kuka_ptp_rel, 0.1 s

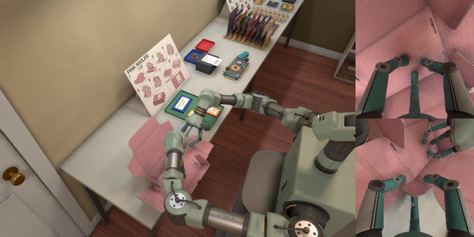R joints 47 44 -42 96 -112 84 171, 534 -154 60, 16 71 -68, 91 16 38, 45, tips 0 -30 147, 26 15 147, -27 16 147. L joints 81 9 -89 78 -142 116 111, 531 25 19, 3 14 -99, 17 97 14, 30, tips 0 23 146, 20 -11 146, -19 -12 146. Torso joints 265. Base. Camera 270 568 1105, 26 -61 -75, -92 -39 0

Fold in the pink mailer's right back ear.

R: PTP_REL {A1 -0.40, A2 0.08, A3 0.15, A4 1.42, A5 -0.48, A6 -0.50, A7 0.86}
R: GRIP(43.2)
L: GRIP(49.6)
